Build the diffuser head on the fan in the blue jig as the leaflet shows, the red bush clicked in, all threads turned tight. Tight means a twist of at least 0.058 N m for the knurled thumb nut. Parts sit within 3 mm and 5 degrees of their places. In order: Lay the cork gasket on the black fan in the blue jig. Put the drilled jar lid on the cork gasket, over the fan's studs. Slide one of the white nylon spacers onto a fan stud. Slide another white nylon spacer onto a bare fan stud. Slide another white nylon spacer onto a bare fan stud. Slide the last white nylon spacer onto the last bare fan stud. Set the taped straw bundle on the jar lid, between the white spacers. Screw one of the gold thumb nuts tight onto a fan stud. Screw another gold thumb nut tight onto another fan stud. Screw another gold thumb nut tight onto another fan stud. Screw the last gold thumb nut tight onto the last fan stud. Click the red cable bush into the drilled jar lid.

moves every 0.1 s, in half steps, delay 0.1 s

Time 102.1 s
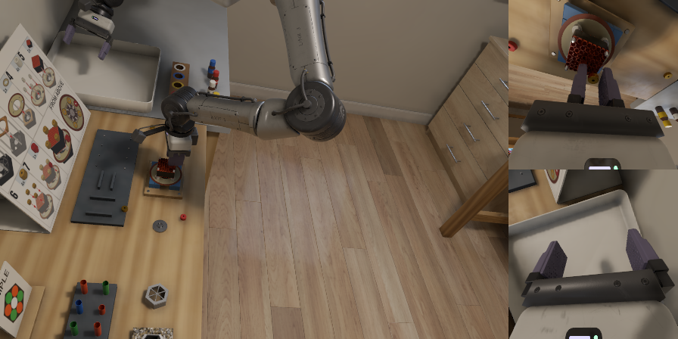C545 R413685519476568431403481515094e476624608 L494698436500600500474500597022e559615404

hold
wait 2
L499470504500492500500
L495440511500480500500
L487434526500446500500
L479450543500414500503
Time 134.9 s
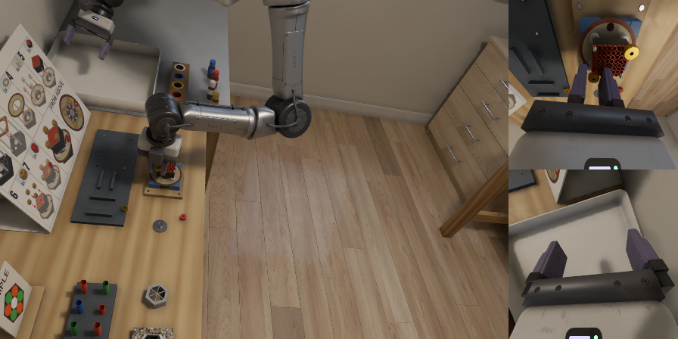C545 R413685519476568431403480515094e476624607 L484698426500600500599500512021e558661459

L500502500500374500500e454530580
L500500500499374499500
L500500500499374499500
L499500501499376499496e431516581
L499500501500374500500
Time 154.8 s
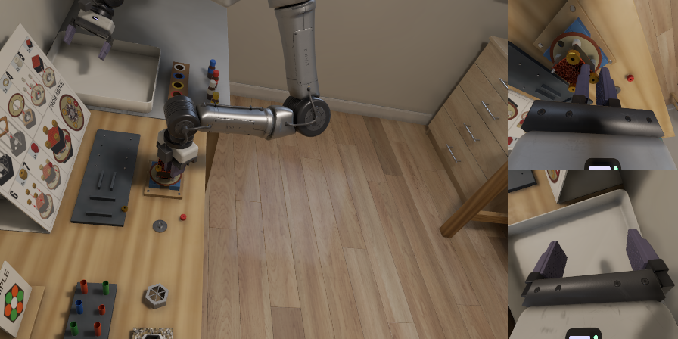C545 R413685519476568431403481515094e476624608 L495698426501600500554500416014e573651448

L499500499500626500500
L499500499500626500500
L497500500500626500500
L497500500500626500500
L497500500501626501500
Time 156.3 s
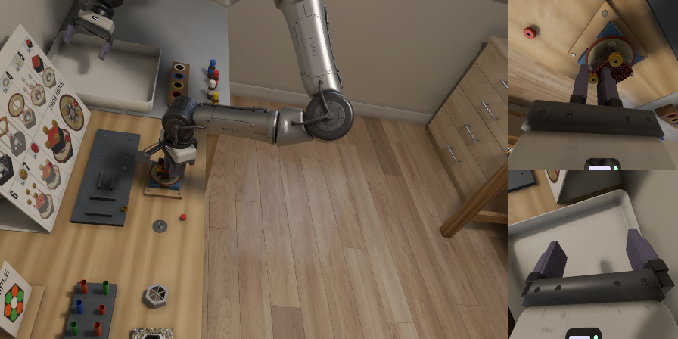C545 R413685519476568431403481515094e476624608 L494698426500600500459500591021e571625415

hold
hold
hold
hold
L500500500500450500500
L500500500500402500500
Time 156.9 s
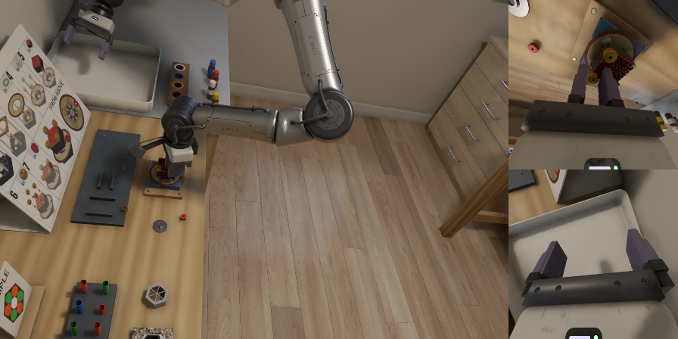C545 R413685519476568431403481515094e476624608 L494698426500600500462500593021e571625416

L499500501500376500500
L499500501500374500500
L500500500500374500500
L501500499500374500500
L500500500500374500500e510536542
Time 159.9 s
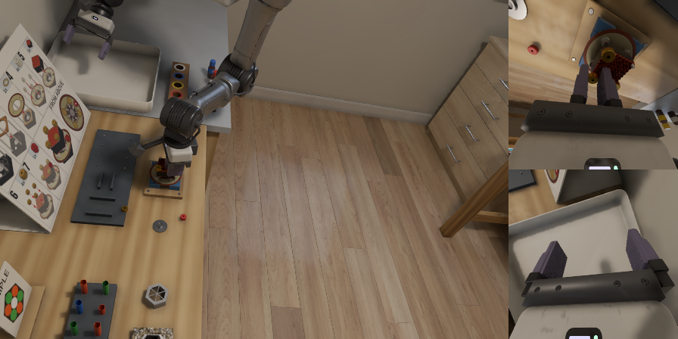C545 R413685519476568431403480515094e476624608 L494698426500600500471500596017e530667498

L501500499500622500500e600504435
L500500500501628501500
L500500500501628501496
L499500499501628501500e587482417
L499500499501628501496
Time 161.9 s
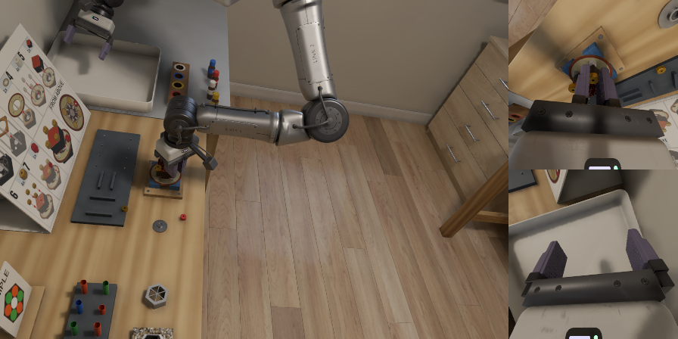C545 R414685519476568431403481515094e476624608 L495698426500600500416500445014e575636428

L497500500500626500500
L499500499499626501500
L500500500499626501500
L500500500500626500510
L500500500500626500507
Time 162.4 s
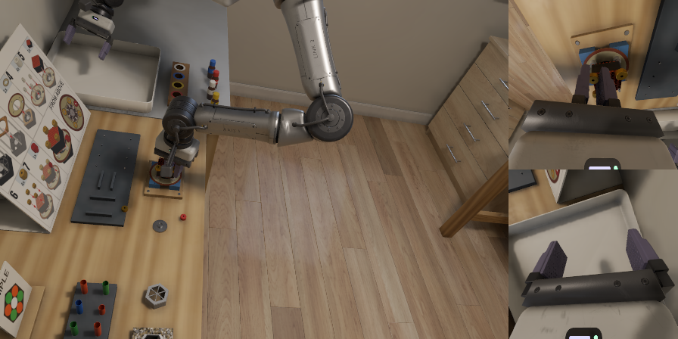C545 R413685519476568431403481515094e476624608 L495698426500600500414500551014e572628419

L500500500500618500500
L500500500500576500500
L500500500500530500500
hold
hold
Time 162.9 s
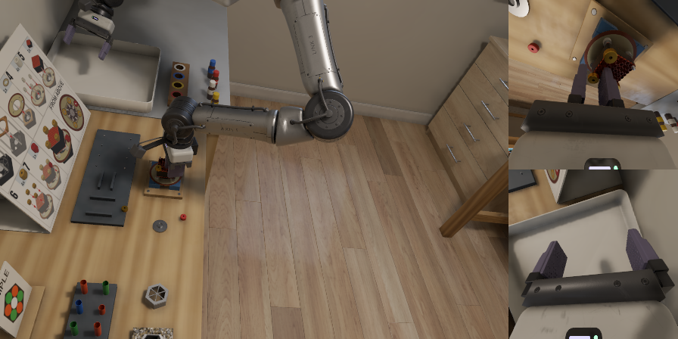C545 R413685519476568431403481515094e476624608 L494698426500600500465500594021e571624415

hold
hold
L500500500500450500500
L500500500500400500500
L499500501501376499500
L499500501500374500500
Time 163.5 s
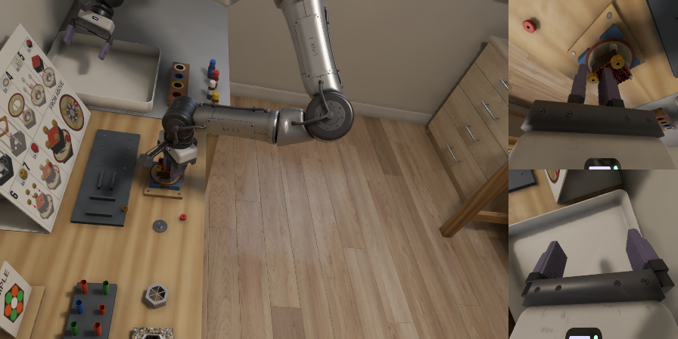C545 R413685519476568431403481515094e476624607 L494698426500600500421500561021e572628418

L500500500500374500500
L501500499500374500500e512536539
L501500499500374500500
L500502500500374500500
L499500501500374500500
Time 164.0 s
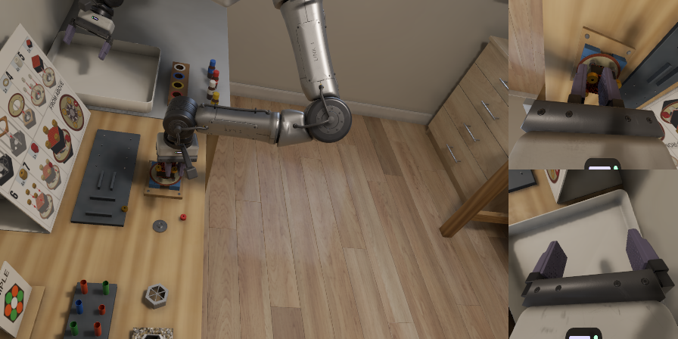C545 R413685519476568431403480515094e476624608 L494698426500600500410500455021e575637428

L500500500500374500500
L500500500499374499500
L500500500500374500500
L500500500500374500500
L500500500500374500500
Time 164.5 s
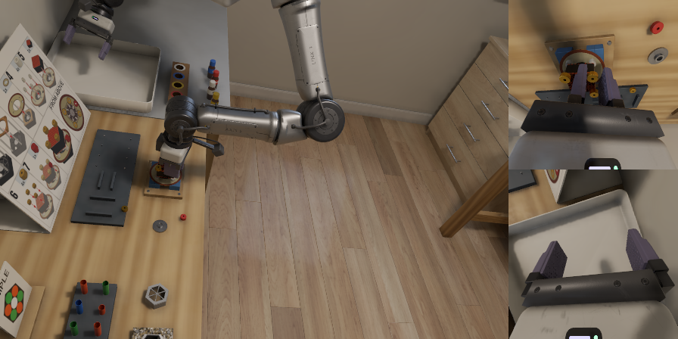C545 R413685519476568431403481515094e476624608 L494698426500600500501500400021e575646440

L499502501500376500500
L499502501500374500500
L500500500500374500500
L500500500500374500500
L500500500500374500500
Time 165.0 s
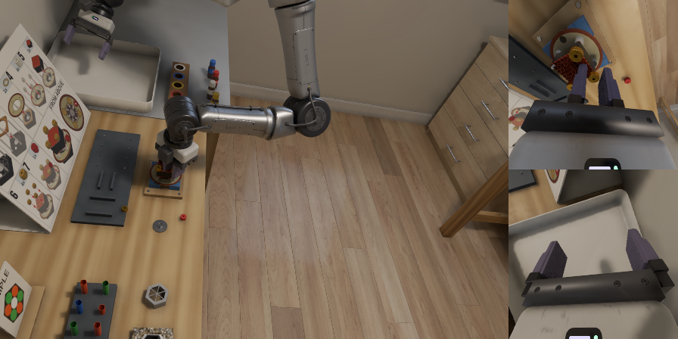C545 R413685519476568431403481515094e476624607 L494698426500600500590500457021e570656457

L500500500500374500500
L500500500499376499500
L499500501499376499500
L499500501500374500500
L499500501500374500500
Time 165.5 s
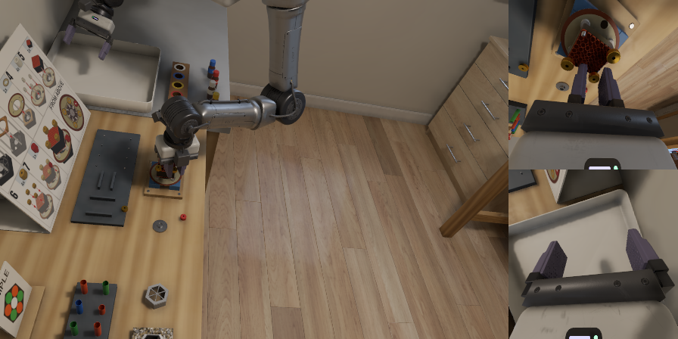C545 R413685519476568431403480515094e476624607 L494698426500600500578500562021e556665479

L499500499500374500500
L499500499500374500496
L499500499499376499500e404502569
L499500499499384499496
L499500499499424499500
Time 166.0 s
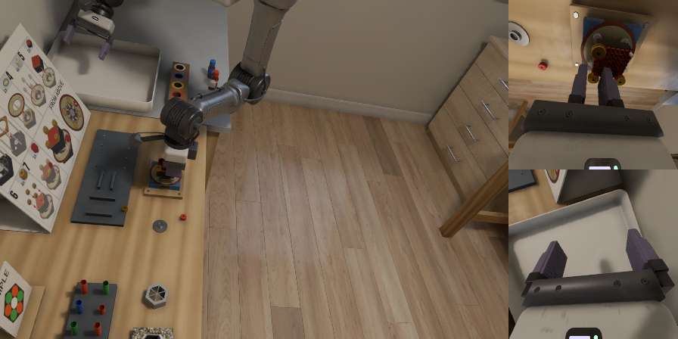C545 R413685519475568431403480515094e476624607 L495698426500600500480500598017e532667497

L497498500500478500496
L500498497499546499500e543504475
L500498497499596499496
L501500499500622500500
L500500500501628501496e598496425
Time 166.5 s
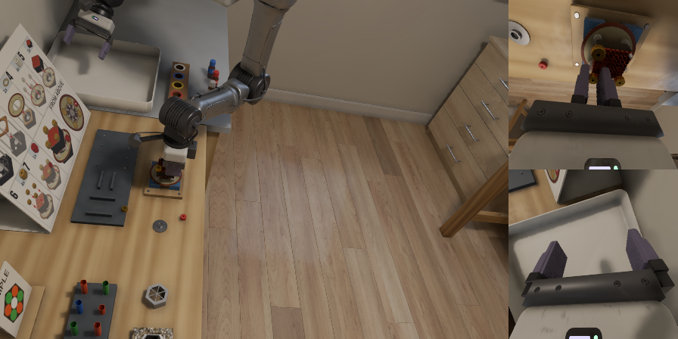C545 R413685519476568431403481515094e476624608 L494698426501600500521500598015e541667492

L499500499501628501500
L500500497500628500496
L500500497499628501500
L500500497500630503505
L499500499501628501500e563464408
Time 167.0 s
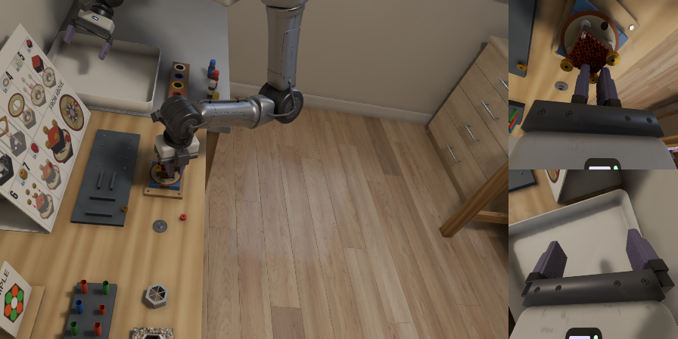C545 R413685519476568431403481515094e476624608 L495698426500600500597500524015e562663471

L499500499500628500500
L499500499500628500500
L499500499500628500500
L497500497500628500500
L497500497500628500500
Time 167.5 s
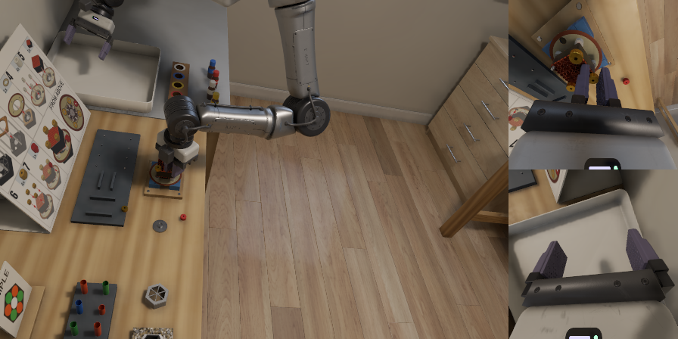C545 R414685519476568431403481515094e476624608 L495698426500600500565500424015e573652450

L497502497500628500500
L496502499500628500500
L497500500499628501500
L497500500500628503500
L499500499500628500500
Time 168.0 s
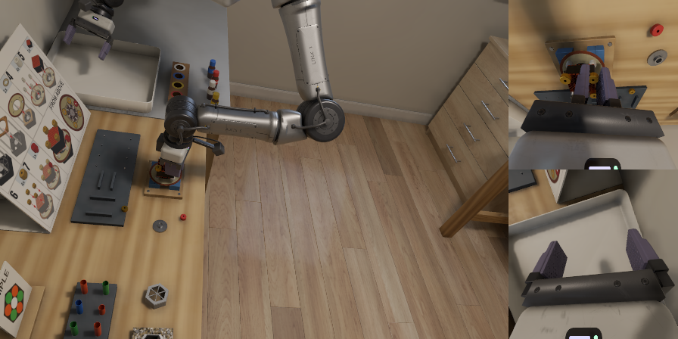C545 R413685519476568431403481515094e476624608 L494698426500600500459499409014e575642435

L499500499500626500500
L499500499500626500500
L499500499500626500500
L499500499500626500505
L499500499500628500500
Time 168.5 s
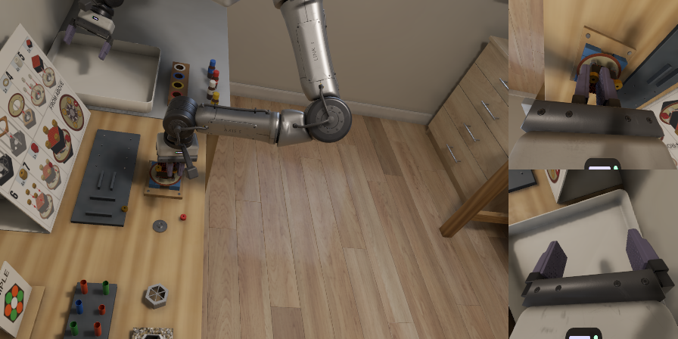C545 R413685519476568431403481515094e476624608 L495698426500600500400500497014e574633423

L499500499500626500500
L499500499499626501510
L499500499499626501507
L499500499500618500500
L499500499500576500500
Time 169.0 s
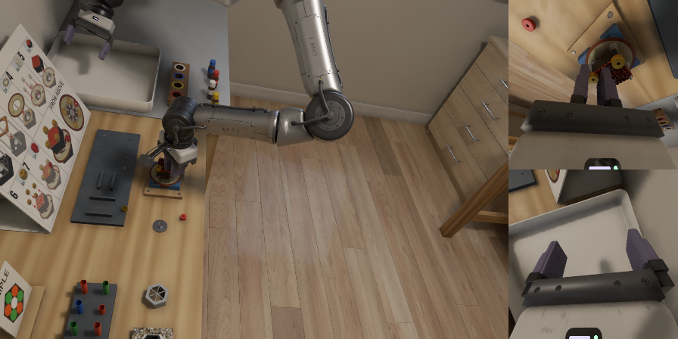C545 R413685519476568431403481515094e476624608 L494698426500600500452500588024e571625415

L500500500500530500500
L500500503500506500500
hold
hold
hold
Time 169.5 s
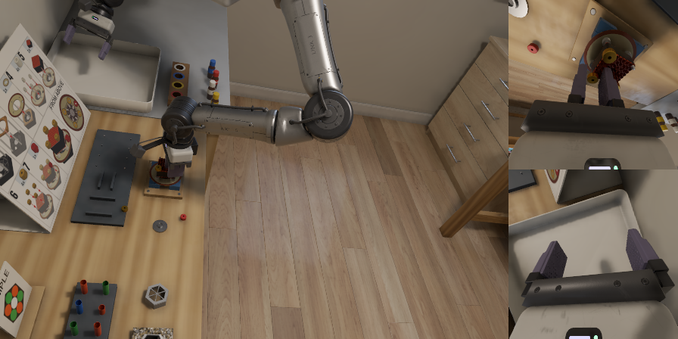C545 R413685519476568431403480515094e476624608 L494698426500600500465500594021e570624414

L500500500500450500500
L499500499500400500500
L500500500500374500500
L500500500500374500500
L500500500500374500500
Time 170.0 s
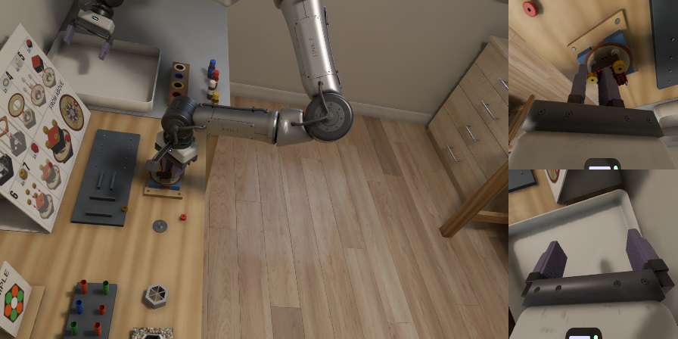C545 R413685519476568431403481515094e476624608 L494698426500600500409500542021e573629420

L500500500500374500500e512536539
L500500500500374500500
L501502501500374500500
L500500500500374500500
L500500500500374500500
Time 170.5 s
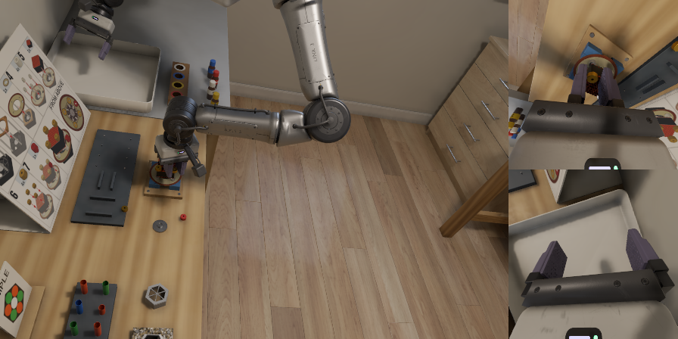C545 R413685519476568431403481515094e476624608 L494698426500600500423500437021e575638430

L500500500499374499500
L500502500500374500500
L500500500500374500500
L500500500500374500500
L500500500500374500500
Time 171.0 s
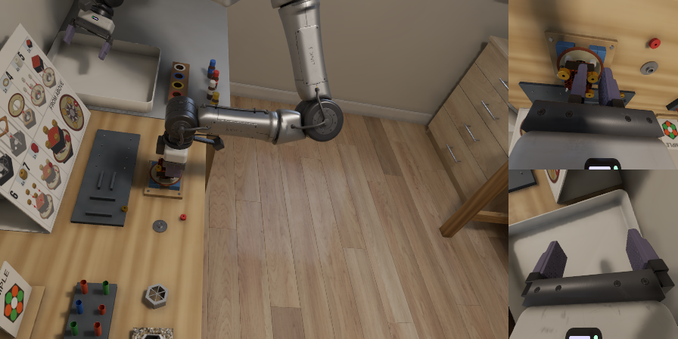C545 R413685519476568431403481515094e476624607 L494698426500600500523500403021e574647442

L500502500500374500500
L500500500500376500500
L499500501499376499500e470544579
L499500501499374499500
L499502501500374500500
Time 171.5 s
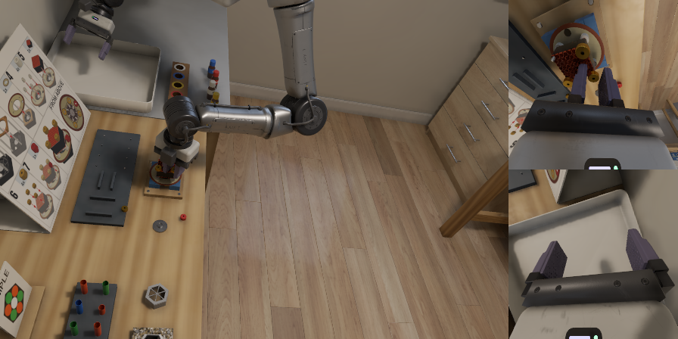C545 R413685519476568431403480515094e476624607 L494698426500600500598500478021e568658461

L500500500500374500500
L500500500500374500500
L500500500500374500500
L500500500500376500500
L499500499499376499500e419516577
